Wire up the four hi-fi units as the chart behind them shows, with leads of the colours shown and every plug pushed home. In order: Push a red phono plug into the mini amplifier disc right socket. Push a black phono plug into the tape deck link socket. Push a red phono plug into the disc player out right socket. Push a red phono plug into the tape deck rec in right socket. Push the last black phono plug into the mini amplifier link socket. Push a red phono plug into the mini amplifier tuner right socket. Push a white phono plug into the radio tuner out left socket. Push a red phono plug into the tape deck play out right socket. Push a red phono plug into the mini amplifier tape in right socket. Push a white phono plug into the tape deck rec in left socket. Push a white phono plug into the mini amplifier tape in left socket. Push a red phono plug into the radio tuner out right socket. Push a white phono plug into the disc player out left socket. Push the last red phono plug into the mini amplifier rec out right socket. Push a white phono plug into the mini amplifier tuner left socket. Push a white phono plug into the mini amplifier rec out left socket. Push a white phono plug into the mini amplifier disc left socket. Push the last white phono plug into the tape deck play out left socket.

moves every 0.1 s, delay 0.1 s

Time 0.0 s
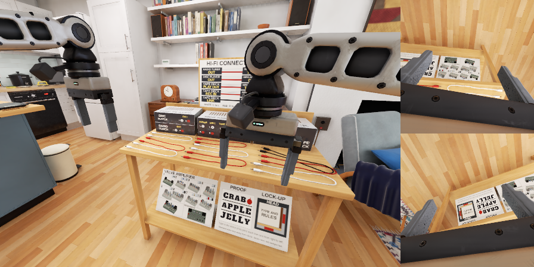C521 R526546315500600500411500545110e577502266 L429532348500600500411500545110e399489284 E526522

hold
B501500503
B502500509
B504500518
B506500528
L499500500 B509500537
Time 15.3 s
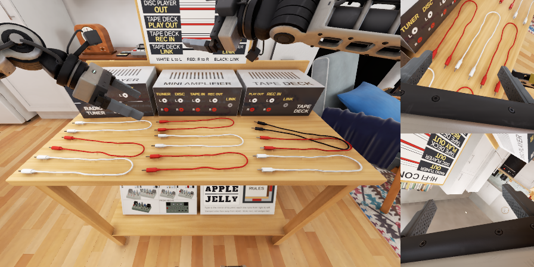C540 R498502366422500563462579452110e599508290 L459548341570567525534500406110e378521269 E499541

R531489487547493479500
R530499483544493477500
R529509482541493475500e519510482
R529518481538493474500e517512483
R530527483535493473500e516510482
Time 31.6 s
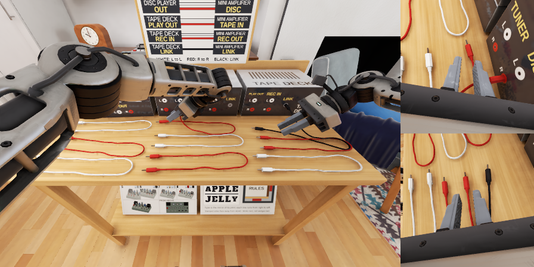C540 R564573343426567503505500600020e619526272 L473573363430567524533501595021e458518306 E499541

R498500500 L498501501500500500511
R487502501500501500500 L488502505
R476505501 L478505508500501500500
R474512500500501500500 L476512508
R480518500500502500500 L481518506500501500500
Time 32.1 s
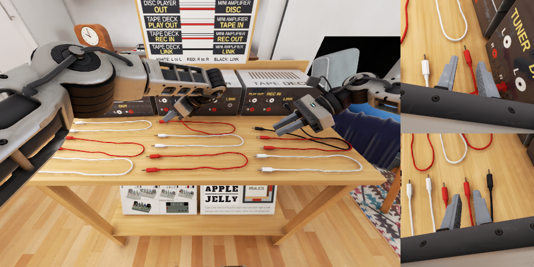C540 R559574344426567504506500600020e618526273 L468574365430567524533500594032e454518306 E499541

R489517500 L490517504500501500500
R496511500 L497512501
R500506500 L500506500500501500500
L500502500
hold
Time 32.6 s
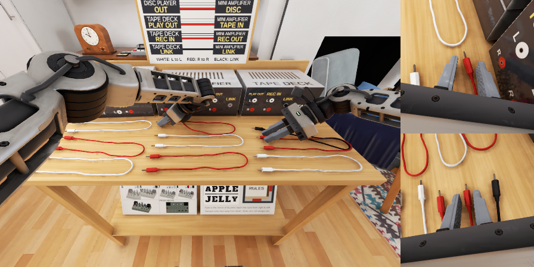C540 R553581344426567505507500600020e617528274 L463581367430567526535500594031e450521307 E499541

hold
R501502500500500500480 L500502500500500500468
hold
hold
hold
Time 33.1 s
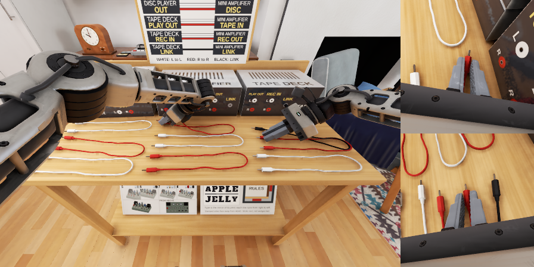C540 R553581344426567506507500600011e617529274 L463581367430566526535500594011e450521307 E499541

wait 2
R501492501500508499500 L500495500499506499500
R501483502500516499500e510489482 L499487500499512500500
R501476502500519500500e510487481 L498480500500514500500
R502477503500519500500 L499481501500514500500
R503478505500518500500 L498482501500514500500
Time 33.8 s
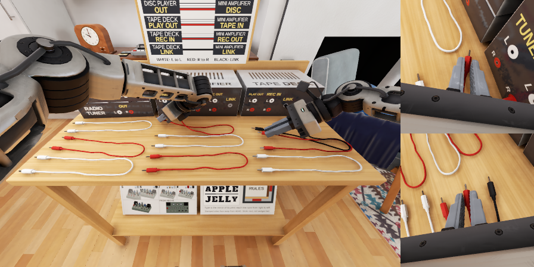C540 R553575344429567519526500597011e621525268 L463576367435567536548500588011e444515307 E499541

R504478506500518501500 L497482500500514500500
R505480508500519501500 L496483499500514500500
R506481510500519500500 L496483499500514500500
R507483512500518500500 L494484499500514500500
R509486514500518500500 L492484499500514500500
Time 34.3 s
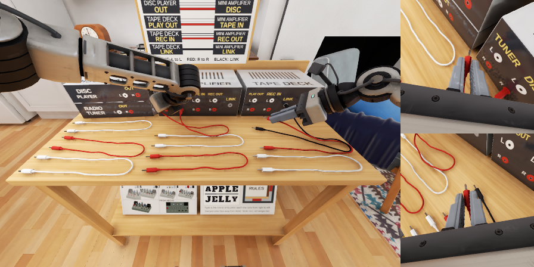C540 R556564348439567543558500582011e623521261 L461567367446567552570500572011e432506303 E499541

R511491517500519500500 L491485499499514500500
R512496519500519500500 L490486499500514500500
R511501519500519500500e496489506 L488488498500515500500
R511507518500519500500e495490508 L486490498500515500500
R510511517500519500500 L485492498500514500500
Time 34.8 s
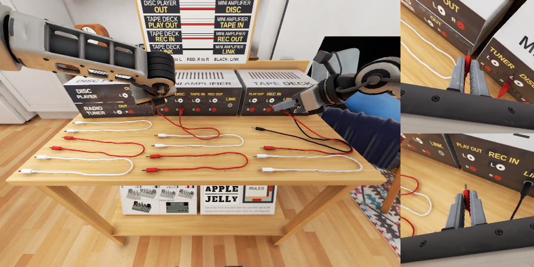C540 R562560357458567561582500557011e622517262 L456559366462567565587500550011e417500297 E499541

R509515516500519500500 L484495498500514500500e470497481
R506517514500519500500 L483497499500514500500
R505518511500519500500 L483500500500514500500
R505519510500519500500 L484503502500514500500
R504519509500519500500 L486505504500514500500
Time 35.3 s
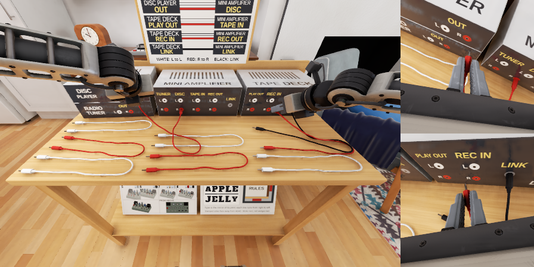C540 R566568365481567572597500526011e619516269 L447556365481566572597501525011e400499287 E499541

R502515508500516500500 L491505507500512500500
R501508506501512501500 L496504508500509499500
R501503503500507501500 L499502506500505500500
R500501501500503500500
hold
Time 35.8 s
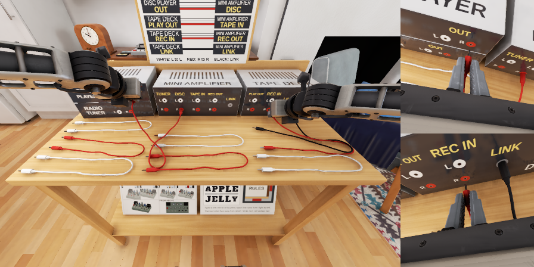C540 R567574369499567574600500501011e614518277 L443558368495566575600500506011e393503282 E499541

R500500500
R500500501 L500500500
R501500504 L500500503
R500500507 L500500507
R500500508 L500500509
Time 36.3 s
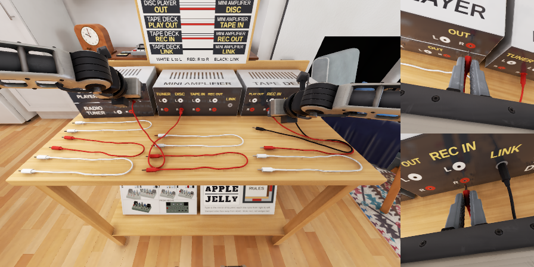C540 R567574370500567574600500500011e614518278 L443558369495566575600501506011e393503282 E499541

R500500508 L499500509
R500500505 L499500506
R500500503
hold
hold
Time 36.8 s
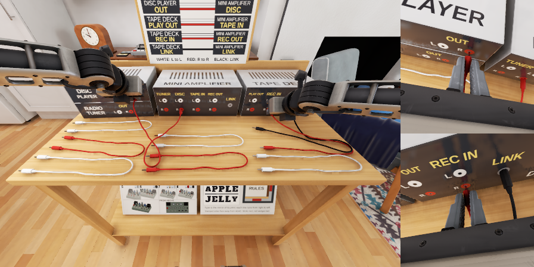C540 R567574372500567574600500500011e613518279 L443558372495567574600501506011e394504284 E499541

R500500506e496496504 L500500506e503497502
R500500510 L499500510
R500500512 L499500511
R500500511 L499500511
R500501511 L499500511
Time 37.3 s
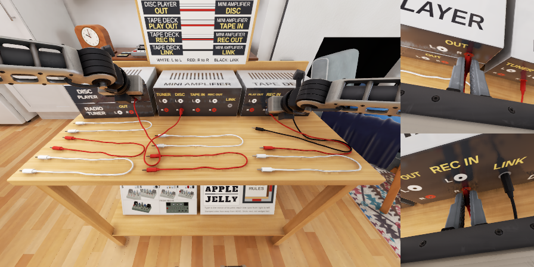C540 R567574375500568574600500500011e611517281 L443558374495567574600501506011e396503285 E499541

hold
R500500505 L500500504
R500500502 L500500502
L500500501
R500500502
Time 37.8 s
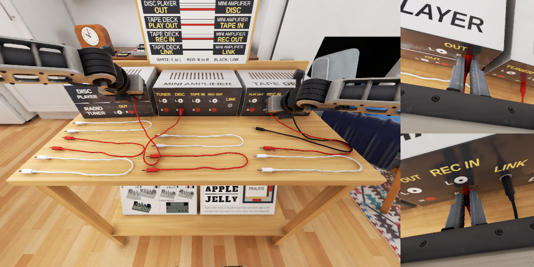C540 R567574375500567574600500500011e611517281 L443558374495567574600501506011e396503285 E499541

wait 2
R500500501501500500510 L500500501501500500510
L500500500
hold
R500500499500498500500 L499499499500499500500
R499496496500492500500 L497494495500492500500
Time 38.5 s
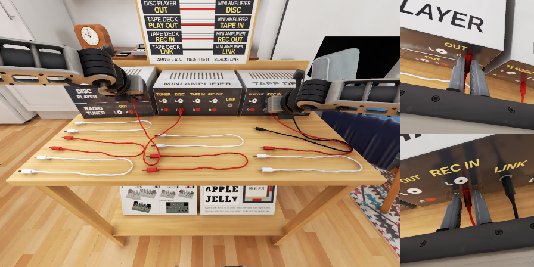C540 R567575375500567574600500500021e611517281 L443558374495566575600501506011e396504285 E499541

R499491494500486500500 L494490490500485500500
R500490492499484500500 L488489485500482500500
R499490491500483500500 L481492482500482500500e501490495
R498491491500482500500 L477496481500481500500
R498492490500482500500 L476500481500481500500
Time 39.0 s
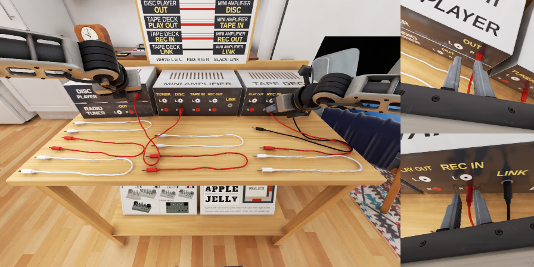C540 R567571372483567572597500523021e616516274 L438554368477566571595500531021e397500284 E499541

R499494490500483500500e509507487 L475504482499481500500
R498495488500483500500 L475505482499481500500
R498497487500482500500 L476506483500481500500
R498497488500482500500 L475508484500481501500
R498499487500482500500 L475509484500482501500e497509502
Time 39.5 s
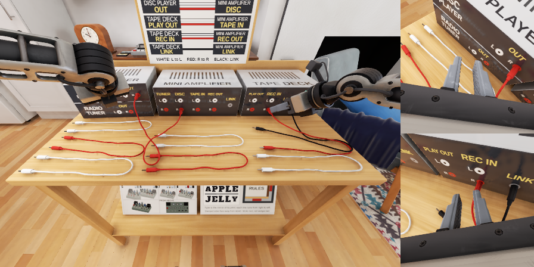C540 R566567366460567563585500553021e620519268 L424555359454567559578500562021e396499283 E499541

R497500487500482500500 L476510484500482500500e495512502
R497501487500483500500 L476511484500481500500
R497503487500483500500 L476512485499481500500
R498505487500482500500 L477513486499481500500
R498506488500482499500 L478515486500481500500
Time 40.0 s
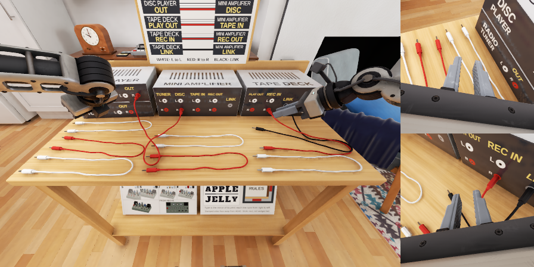C540 R564568358441567545561501580021e622524266 L410562349435567536549500587021e394505284 E499541

R497507489500482499500 L479516486500482500500
R498508491500483500500 L480518487500482500500
R499510493500486501500 L485519490500484500500
R499511495500489500500 L490518494500488500500
R499507497500494500500 L495511497500494500500
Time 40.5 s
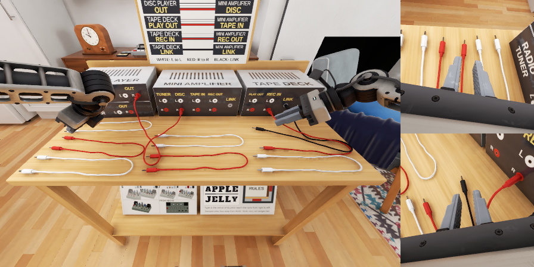C540 R563572353431567527536500593021e620526269 L400571343427567515521500598021e393510285 E499541

R500502499500498500500 L499504499
R501500500
hold
R498501501 L498501501
R487502504 L488502503500499500500
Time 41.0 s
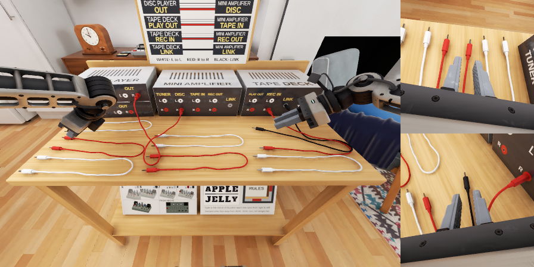C540 R563573352429567523531500595021e620527270 L399573342427567512516500599021e394511286 E499541

R477505507 L477505504
R476512507 L475512504500499500500
R481518505e492502512 L481518504500499500500e497507499
R490517503 L490516502e501504502
R497511502 L497511501500499500500
